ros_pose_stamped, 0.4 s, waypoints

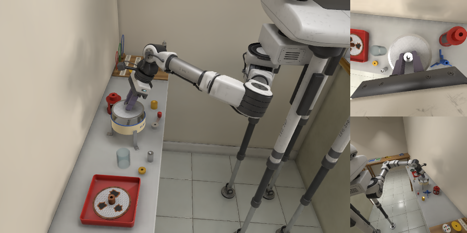R 762 130 160, 42 10 -90, 25 -97 1, 20. Camera 684 981 801, -9 -77 -63, -100 6 7
pose: {position: {x: 0.7617, y: 0.1297, z: 0.1596}, orientation: {x: -0.967, y: -0.123, z: -0.223, w: 0.023}}
gripper: {position: 0.0202}

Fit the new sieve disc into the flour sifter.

pose: {position: {x: 0.7622, y: 0.1298, z: 0.1314}, orientation: {x: -0.967, y: -0.123, z: -0.222, w: 0.023}}
gripper: {position: 0.0103}
